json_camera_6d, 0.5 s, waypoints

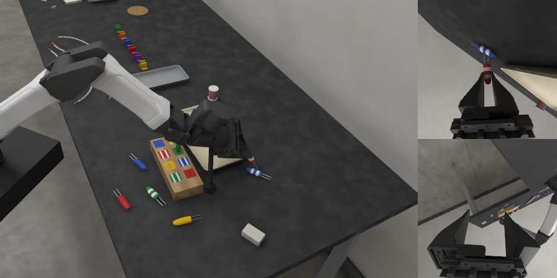R -508 303 569, 40 14 91, -24 -94 25, 75. L 102 46 1021, 74 7 67, -67 9 74, 17. Camera 780, 8 -72 -69
{"right": {"position": [-0.508, 0.303, 0.569], "rotation": [-0.884, 0.316, 0.344, -0.238, -0.939, 0.249], "gripper": 0.075}, "left": {"position": [0.102, 0.046, 1.021], "rotation": [0.008, 0.993, -0.117, -0.669, 0.092, 0.737], "gripper": 0.017}}

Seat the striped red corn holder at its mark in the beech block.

{"right": {"position": [-0.508, 0.303, 0.569], "rotation": [-0.884, 0.316, 0.343, -0.239, -0.939, 0.249], "gripper": 0.075}, "left": {"position": [0.039, 0.115, 0.932], "rotation": [-0.175, 0.982, 0.070, -0.734, -0.178, 0.655], "gripper": 0.013}}
